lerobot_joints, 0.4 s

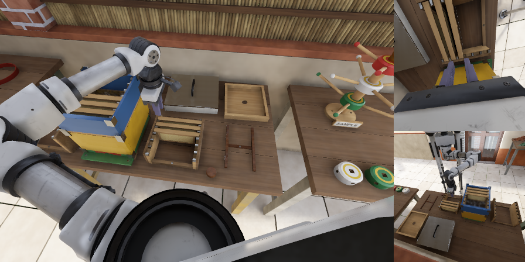R joints -56 97 89 110 83 88 58, 709 4 224, 0 0 -100, -93 38 0, 24. Torso joints 669. Base. Head -15 54. Camera 240 -18 710, 56 -15 -81, -26 -97 0
{"j1.pos": -55.7, "j2.pos": 97.3, "j3.pos": 89.4, "j4.pos": 110.0, "j5.pos": 83.1, "j6.pos": 88.2, "j7.pos": 57.9, "grip.pos": 22, "t1.pos": 668.5, "forward.pos": 0.0, "left.pos": 0.0, "turn_left.pos": 0.0, "pan.pos": -14.8, "tilt.pos": 54.5}

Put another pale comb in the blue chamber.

{"j1.pos": -50.6, "j2.pos": 92.0, "j3.pos": 97.7, "j4.pos": 113.0, "j5.pos": 91.3, "j6.pos": 82.1, "j7.pos": 49.9, "grip.pos": 22, "t1.pos": 668.6, "forward.pos": 0.0, "left.pos": 0.0, "turn_left.pos": 0.0, "pan.pos": -14.8, "tilt.pos": 54.4}
